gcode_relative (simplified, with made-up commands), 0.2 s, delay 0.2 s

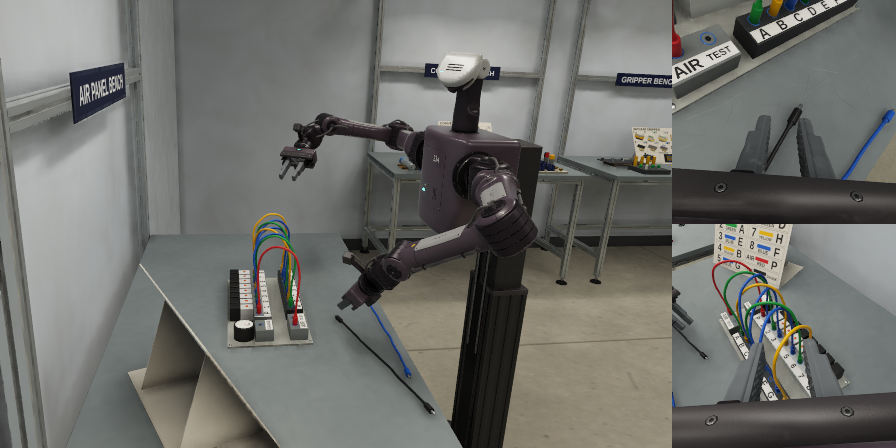R 497 -308 346, 44 76 -47, 87 -50 0, 33. L 383 105 96, 31 -67 -68, -69 -65 32, 23. Base. Camera 705 1451 742, -20 -93 -30, -98 19 5

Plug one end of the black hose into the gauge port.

T2 G91 G1 X-5.6 Y-4.8 Z-7.5 A3.4 B-6.0 C-8.7 S23.2
